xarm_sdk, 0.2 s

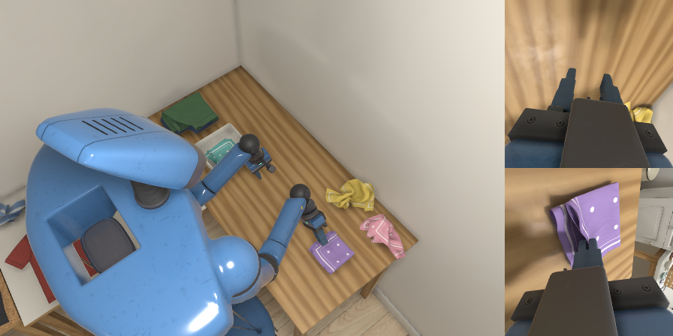R 494 -144 839, 1 -65 -76, 1 -76 65, 3. L 482 210 902, 20 -8 -98, 98 -6 20, 40. Base. Camera -26 -515 2378, 28 44 -85, 80 -60 -5
right.set_servo_cartesian([493.8, -143.9, 839.4, 139.2, -0.1, 0.5])
right.set_gripper_position(25)
left.set_servo_cartesian([481.9, 210.3, 902.3, 168.4, 3.5, 85.8])
left.set_gripper_position(361)
base.move(0.0, 0.0, 0.0)

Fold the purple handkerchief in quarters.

right.set_servo_cartesian([492.9, -139.4, 838.5, 138.7, -0.2, 0.5])
right.set_gripper_position(0)
left.set_servo_cartesian([482.0, 210.3, 902.4, 168.4, 3.5, 85.8])
base.move(0.0, -0.1, 0.0)
